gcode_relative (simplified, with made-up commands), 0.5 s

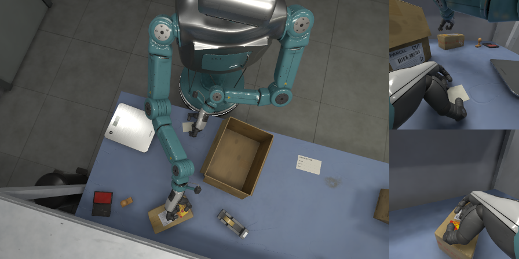R 802 -228 113, 60 32 -73, 52 -85 5, 18, tips 17 23 106, 17 70 108, 7 44 73. L 403 -181 15, 2 -67 -74, -100 -2 0, 32, tips 16 -15 108, 15 -80 109, 6 -44 74. Camera 665 -159 1128, -21 1 -98, 7 100 -1

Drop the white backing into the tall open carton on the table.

T1 G91 G1 X0.8 Y-0.7 Z1.0 A-1.2 B0.3 C0.9 S18.7
T2 G91 G1 X0.0 Y0.0 Z0.0 A0.0 B0.0 C0.0 S25.1
T2 M100 (thumb) 1.4 -4.7 -0.5
T2 M100 (index) 0.7 4.6 -0.5
